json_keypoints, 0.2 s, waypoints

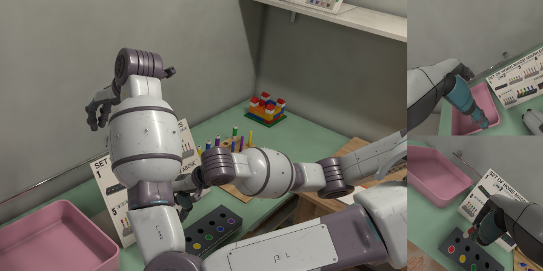R 637 207 179, 1 -2 -100, 99 12 1, 5, tips 22 40 153, 24 75 155, 9 55 79. L 752 317 465, 0 0 -100, -100 0 0, 119, tips 22 14 152, 30 -130 154, 6 -130 154. Base. Camera 22 889 1050, 52 -67 -54, -77 -64 6
{"right": {"points": [635.9, 209.9, 299.3, 624.5, 205.9, 179.3, 649.2, 208.8, 179.4], "thumb": [22.0, 39.7, 152.9], "index": [23.7, 74.6, 155.0], "middle": [8.5, 55.3, 78.7]}, "left": {"points": [752.1, 316.6, 584.7, 682.2, 316.7, 464.9, 821.2, 316.7, 464.4], "thumb": [21.5, 13.6, 151.9], "index": [29.9, -129.6, 153.6], "middle": [5.8, -130.1, 154.5]}, "base": [0.0, 0.0, 0.000]}

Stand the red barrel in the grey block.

{"right": {"points": [633.8, 212.9, 296.8, 624.8, 209.8, 176.8, 644.6, 212.2, 176.9], "thumb": [22.7, 47.7, 150.9], "index": [24.7, 65.9, 152.5], "middle": [8.5, 55.4, 78.6]}, "left": {"points": [752.2, 315.9, 584.8, 682.3, 315.9, 465.1, 821.3, 315.9, 464.6]}, "base": [0.1, -0.1, 0.000]}
